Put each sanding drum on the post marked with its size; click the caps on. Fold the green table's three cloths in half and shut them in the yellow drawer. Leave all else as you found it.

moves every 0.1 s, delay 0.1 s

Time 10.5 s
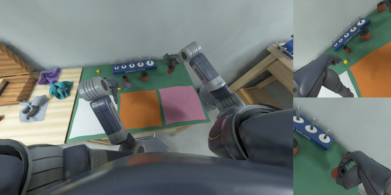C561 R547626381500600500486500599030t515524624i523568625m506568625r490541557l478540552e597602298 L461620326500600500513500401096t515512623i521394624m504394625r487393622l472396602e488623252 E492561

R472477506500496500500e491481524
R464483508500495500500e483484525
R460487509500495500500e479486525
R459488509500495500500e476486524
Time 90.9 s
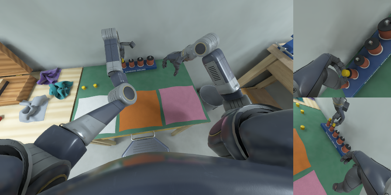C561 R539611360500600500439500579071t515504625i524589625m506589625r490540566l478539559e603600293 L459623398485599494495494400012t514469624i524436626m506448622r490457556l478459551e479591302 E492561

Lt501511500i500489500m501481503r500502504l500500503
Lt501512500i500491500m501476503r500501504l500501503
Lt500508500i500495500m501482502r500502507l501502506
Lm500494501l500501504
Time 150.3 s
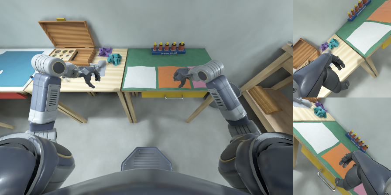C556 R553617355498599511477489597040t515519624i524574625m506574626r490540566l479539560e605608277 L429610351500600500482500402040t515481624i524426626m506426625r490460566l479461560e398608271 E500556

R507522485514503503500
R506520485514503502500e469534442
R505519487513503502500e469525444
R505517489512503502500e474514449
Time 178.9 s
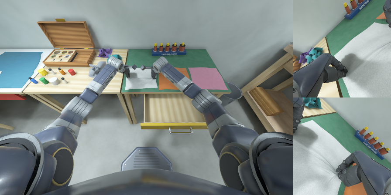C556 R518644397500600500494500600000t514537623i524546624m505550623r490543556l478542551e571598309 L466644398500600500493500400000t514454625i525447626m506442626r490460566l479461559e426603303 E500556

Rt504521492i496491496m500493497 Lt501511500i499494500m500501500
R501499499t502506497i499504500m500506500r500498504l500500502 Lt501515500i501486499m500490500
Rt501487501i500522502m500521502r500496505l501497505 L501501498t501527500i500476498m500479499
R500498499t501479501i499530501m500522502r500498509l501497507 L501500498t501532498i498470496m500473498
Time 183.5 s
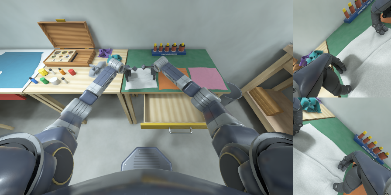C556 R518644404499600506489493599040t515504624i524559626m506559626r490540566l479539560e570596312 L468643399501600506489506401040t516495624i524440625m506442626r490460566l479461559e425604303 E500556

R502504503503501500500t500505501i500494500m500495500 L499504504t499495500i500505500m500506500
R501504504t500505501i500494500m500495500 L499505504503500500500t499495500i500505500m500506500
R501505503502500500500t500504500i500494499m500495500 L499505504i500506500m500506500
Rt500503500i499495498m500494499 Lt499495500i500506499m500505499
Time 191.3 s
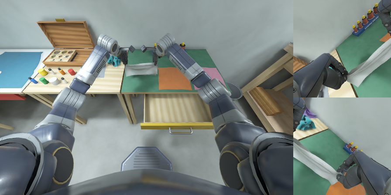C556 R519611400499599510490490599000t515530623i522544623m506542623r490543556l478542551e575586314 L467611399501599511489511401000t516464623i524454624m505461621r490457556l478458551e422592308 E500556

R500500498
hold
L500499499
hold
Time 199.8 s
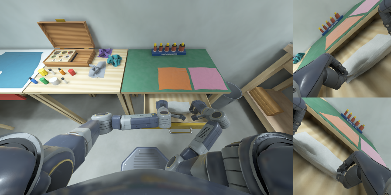C556 R584662332498598519490481598000t515530623i522544624m506542623r490543556l478542551e537633246 L533662333502598518489519402000t516464623i524454624m505461621r490457556l478458551e450620293 E500556

R500509492501500500500e493498498 L500508492501500500500
R500506494e495499497 L500506494
R499504496e498499497 L499505495
R499502497e499500498 L499503497
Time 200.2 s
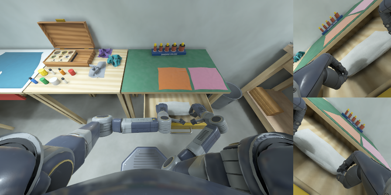C556 R584666329498598520490480597000t515530623i522544624m506542623r490543556l478542551e533632245 L533666329502598520489520403000t516464623i524454624m505461621r490457556l478458551e450621291 E500556

R500500498501500500500
hold
hold
hold
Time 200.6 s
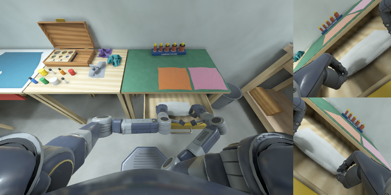C556 R584667329498598521490479597000t515530623i522544624m506542623r490543556l478542551e533632244 L533667329502598520489520403000t516464623i524454624m505461621r490457556l478458551e450622291 E500556

hold
Rt502524491i497491495m499494495 Lt502480492i495510495m499503497
Rt501516496i500500499m500503499r500499503l501499502 Lt501489496i498501499m501493501r500500503l500501501
Rt500504500i502514502m501517502r500498508l501499503 Lt499501500i499488501m501482503r500501504l501502505
Rt499496501i500519502m501519502r500498506l500499505 Lt499509502i499482502m501479503r500502508l501502508
Ri501519501m500520502l500499504 Lt499513503i500482501m501482503r500501504
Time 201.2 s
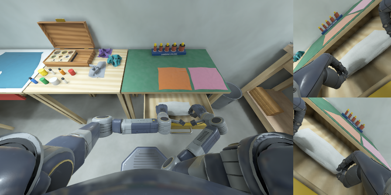C556 R584667329498598521490479597000t516535623i524548624m506548623r490541559l479541553e533632245 L533667329502598520489520403000t516459621i524452624m506454622r490458558l478459552e450622291 E500556

Ri499511500m500511501r500500502 Lm500489502
Ri499504500m500504500r500500502l500500502 Lt500503501i500496500r500500502
Rr500500502l500500502 Lr500501503l500500501
Rm500499500r500500502
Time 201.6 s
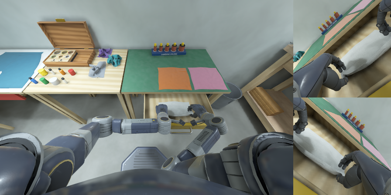C556 R584667329498598521490479597023t515528624i524566625m506566625r490540563l478540557e533632244 L533667329502598520489520403022t515472624i524434625m507435625r490459563l479460559e450622291 E500556

Rr500500502
hold
R499499497499500500500l501499501 L500499497
R499499494498500500500e503501496 L500498494499500500500
R500498491497500500500e503501495 L500498491497500500500
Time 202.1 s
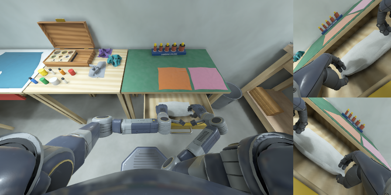C556 R584667328498598520490480597023t515528624i524565625m506565625r490540566l478540559e533632244 L533667329502598520489520403023t515472625i524435626m507435625r490460566l478461560e450622291 E500556

R500498489496500500500e502500497 L500498489496500500500
R500498489496500499500 L500498488496500500500
R500496490496500499500 L500496490496500500500
R499493493496500500500 L499493493497500500500e501497504
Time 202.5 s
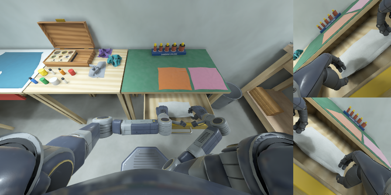C556 R584666324499599515490485598023t515528624i524565625m506565625r490540566l479539559e533632243 L533666324502599515489515402023t515472625i524435626m507435625r490460566l478461560e450622290 E500556

R500490496 L499491496498500500500
R499488498499500500500 L500488499
R499487500499500500500 L500487500499500501500
R500487501498500500500 L499487501
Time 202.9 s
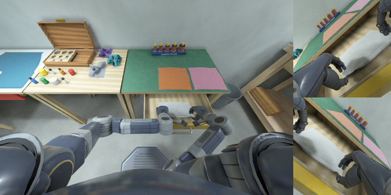C556 R584663322499599511490489599023t515528624i524565625m506565625r490540566l479539559e534632243 L533662322502599512489512401023t515472625i524435626m507435625r490460566l478461560e450621291 E500556

R500487501 L500487500499500500500
R499486501499499499500 L500486500498500500500
R499486500 L499486501
R500486500499500500500 L500487501499500500500
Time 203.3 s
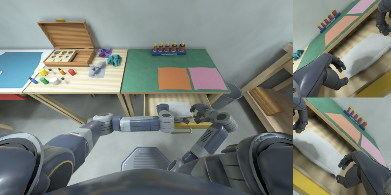C556 R584657323499600509490491599023t515528624i524565625m506565625r490540566l479539559e539633242 L533657323501600510489510401023t515472625i524435626m507435625r490460566l478461560e451620293 E500556

R500487501 L500487500
R500489501499500500500 L500489500499500500500
R499491500 L499491500
R499493500 L499493500
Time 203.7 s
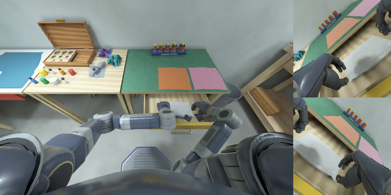C556 R584652323499600507490493599023t515528624i524565625m506565625r490540566l479539559e544634242 L533651323501600508489508401023t515472625i524435626m507435625r490460566l478461560e452619295 E500556

R499495499 L499496500
hold
L499499499
hold
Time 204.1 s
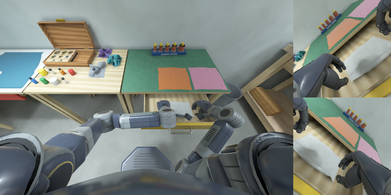C556 R584650323499600507490493599023t515528624i524565625m506565625r490540566l479539559e546635242 L533650323501600508489508401023t515472625i524435626m507435625r490460566l478461560e453618295 E500556

hold
R499502502t500493500i500507500m500507500
R498505505501500500500t500491500i500509500m500509500
R497508509502500500500
R497510511503500500500
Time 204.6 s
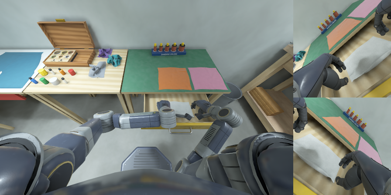C556 R584651325499600508490492599037t515521624i524572625m506572625r490540566l479539559e546635242 L533650323501600508489508401023t515472625i524435626m507435625r490460566l478461560e453618295 E500556

R497511513503500500500
R496513515504501500500
R496513515504501500500
R496514514504500500500
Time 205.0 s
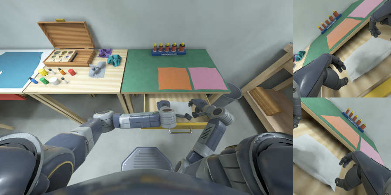C556 R583657332499599513491487599041t515519624i524574625m506574625r490540566l479539559e546635242 L533650323501600508489508401023t515472625i524435626m507435625r490460566l478461560e453618295 E500556

R498515511503500500500
R498516507502500500500
R498516503502500500500
R499514501
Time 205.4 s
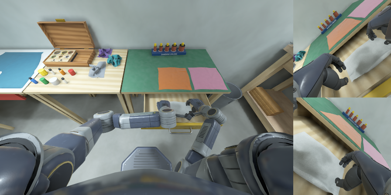C556 R582664336499599516490484598041t515519624i524574625m506574625r490540566l479539559e546635242 L533650323501600508489508401023t515472625i524435626m507435625r490460566l478461560e453618295 E500556

R499510500
R499507499
hold
R500501499
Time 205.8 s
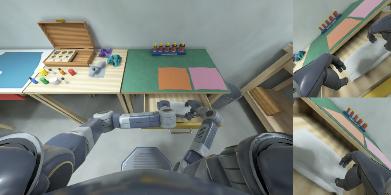C556 R582668337498599517490483598041t515519624i524574625m506574625r490540566l479539559e544634241 L533650323501600508489508401023t515472625i524435626m507435625r490460566l478461560e453618295 E500556

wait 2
R500501498
R500501497
R500501495
R500501494t500499501
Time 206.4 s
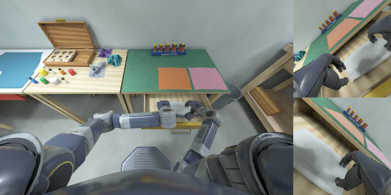C556 R582669336499599517490483598039t515520624i524574625m506574625r490540566l479539559e543634241 L533650323501600508489508401023t515472625i524435626m507435625r490460566l478461560e453618295 E500556

R499501492t500498501e490498502
R499500492t500496501e489498503
R500500492
R500501492t500495501
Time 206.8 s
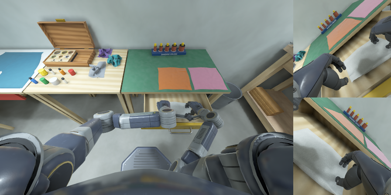C556 R582668334499599517490483598038t515522624i524574625m506574625r490540566l479539559e539634242 L533650323501600508489508401023t515472625i524435626m507435625r490460566l478461560e453618295 E500556

R500501491t500495501
R500501491t500494501
R500501492
R500501494t500494500
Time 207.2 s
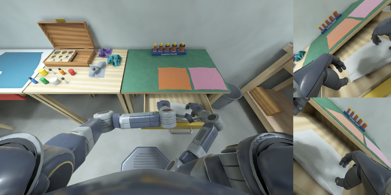C556 R582668331499598517490483598039t515521625i524574625m506574625r490540566l479539559e536633242 L533650323501600508489508401023t515472625i524435626m507435625r490460566l478461560e453618295 E500556

R500501495
hold
R500501497t501495500
Rt501496500
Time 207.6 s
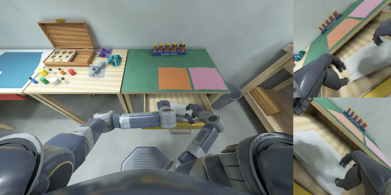C556 R582668329499599517490483598041t515519624i524574625m506574625r490540566l479539559e534632242 L533650323501600508489508401023t515472625i524435626m507435625r490460566l478461560e453618295 E500556

hold
hold
R501495499499500500500
R503487499498500500500
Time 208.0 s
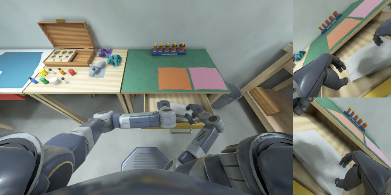C556 R582668329498599517490483598042t515518624i524574625m506574625r490540566l479539559e534632242 L533650323501600508489508401023t515472625i524435626m507435625r490460566l478461560e453618295 E500556

R504477499497500500500t500501500
R504471499496500500500t500503500
R504471499495500500500
R503474499496500500500t499503500
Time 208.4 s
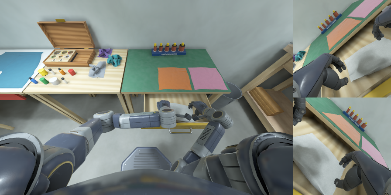C556 R584658328499599511490489599043t516517624i524574625m506574625r490540566l479539559e541634242 L533650323501600508489508401023t515472625i524435626m507435625r490460566l478461560e453618295 E500556

R503479499497500499500
R502485499
R500492499499500500500
hold
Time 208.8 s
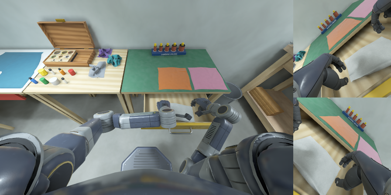C556 R585650328500600507490493599040t515519624i524574625m506574625r490540566l479539559e551635242 L533650323501600508489508401023t515472625i524435626m507435625r490460566l478461560e453618295 E500556

hold
hold
hold
R500500499
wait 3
R500502502501500500500
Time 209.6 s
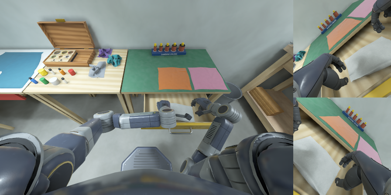C556 R585650328499600507490493599040t515519624i524574625m506574625r490540566l479539559e552635243 L533650323501600508489508401023t515472625i524435626m507435625r490460566l478461560e453618295 E500556

R500505505503500500500
R500508509505500501500
R500510511506500501500
R500512513507500500500
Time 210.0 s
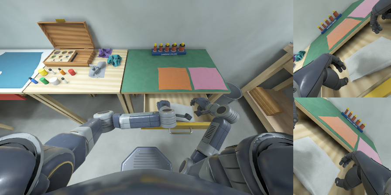C556 R586653331498599512490488599040t515519624i524574625m506574625r490540566l479539559e551635242 L533650323501600508489508401023t515472625i524435626m507435625r490460566l478461560e453618295 E500556

R500514514508500500500
R500514514508500501500
R500513515508500501500
R500511517
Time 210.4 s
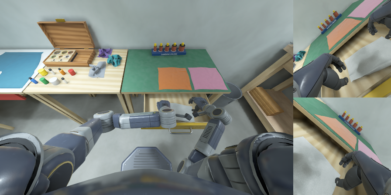C556 R586659338497597523490477597040t515519624i524574625m506574625r490540566l479539559e549635242 L533650323501600508489508401023t515472625i524435626m507435625r490460566l478461560e453618295 E500556

R500510519
R500508520
R500507519501500500500
R499508513
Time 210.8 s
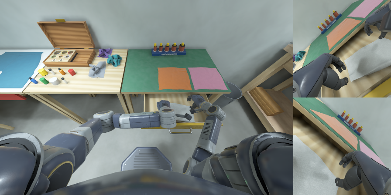C556 R586664347497597525490475596040t515519624i524574625m506574625r490540566l479539559e556635243 L533650323501600508489508401023t515472625i524435626m507435625r490460566l478461560e453618295 E500556

R499509507
R499509503
R499507501
R499504499
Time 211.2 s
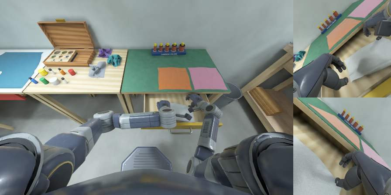C556 R586668351497597526490474596040t515520624i524574625m506574625r490540566l479539559e560635244 L533650323501600508489508401023t515472625i524435626m507435625r490460566l478461560e453618295 E500556

hold
Rt501498500
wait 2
R499502499
R499501498t500497501
R498501496
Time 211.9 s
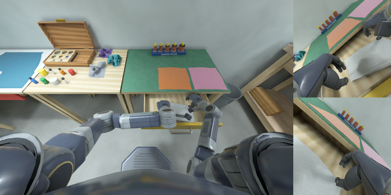C556 R586668351497597526490474596039t515521624i524574625m506574625r490540566l479539559e560635244 L533650324501600508489508401023t515472625i524435626m507435625r490460566l478461560e453618295 E500556

R498500495
R499500494t501495501
R499500493
R499501493t501495501
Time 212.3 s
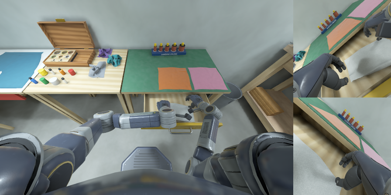C556 R586668349497597526490474596039t515521624i524574625m506574625r490540566l479539559e558635243 L533650323501600508489508401023t515472625i524435626m507435625r490460566l478461560e453618295 E500556

R499501493
R499501493
R499501493
R499501493
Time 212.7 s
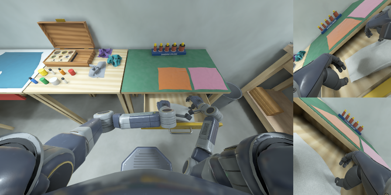C556 R586668347497597526490474596040t515520625i524574625m506574625r490540566l479539559e555635243 L533650323501600508489508401023t515472625i524435626m507435625r490460566l478461560e453618295 E500556

R499501493t500495500
R499501494
R499501495
R499501495
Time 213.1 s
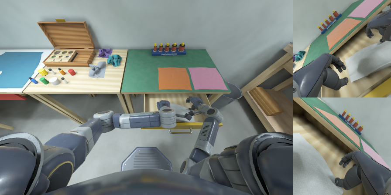C556 R586668345497597526490474596041t515519625i524574625m506574625r490540566l479539559e552635242 L533650323501600508489508401023t515472625i524435626m507435625r490460566l478461560e453618295 E500556

Rt500496500
hold
hold
R499498498t500497500
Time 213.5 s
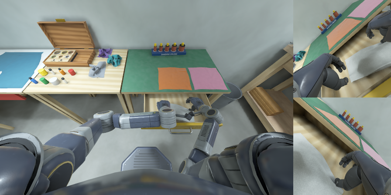C556 R585668344497597526490474596041t515518624i524574625m506574625r490540566l479539559e551635242 L533650323501600508489508401023t515472625i524435626m507435625r490460566l478461560e453618295 E500556

R499494498
R499488499t500499500
R500484499t500502500
R500482497500500499500t500503500
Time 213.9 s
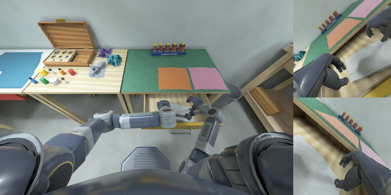C556 R585664344497597526490474596044t515516624i524574625m506574625r490540566l479539559e551635242 L533650323501600508489508401023t515472625i524435626m507435625r490460566l478461560e453618295 E500556

R500480495t500503500
R499480493
R499481493
R499483494
